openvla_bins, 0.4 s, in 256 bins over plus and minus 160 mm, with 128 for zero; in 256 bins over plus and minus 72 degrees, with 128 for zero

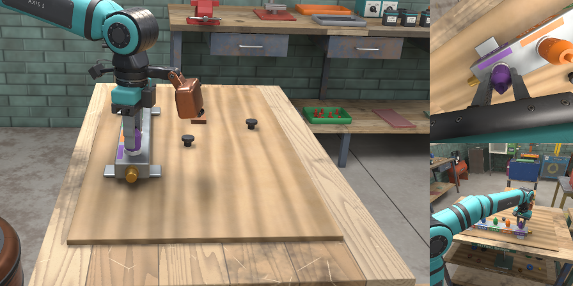R -169 -8 1103, -5 92 40, 20 -38 90, 31. Camera 525, 5 -92 -40

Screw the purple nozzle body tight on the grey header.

128 128 128 124 202 160 59
